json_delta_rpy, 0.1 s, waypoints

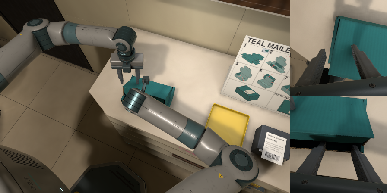R 547 -34 102, 36 9 -93, 23 -97 0, 60. L 578 114 136, -10 3 -99, 59 -80 -8, 60. Base. Camera 282 -291 934, 31 33 -89, 61 -79 -9

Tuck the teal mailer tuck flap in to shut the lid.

{"right": {"position": {"x": -0.9, "y": -0.4, "z": -13.1}, "rotation": {"roll": 0.0, "pitch": -0.2, "yaw": -0.1}}, "left": {"position": {"x": -6.2, "y": -2.8, "z": -13.8}, "rotation": {"roll": 0.0, "pitch": 0.1, "yaw": 0.0}}, "base": {"forward": 0.0, "left": 0.1, "turn_left": 0.0}}
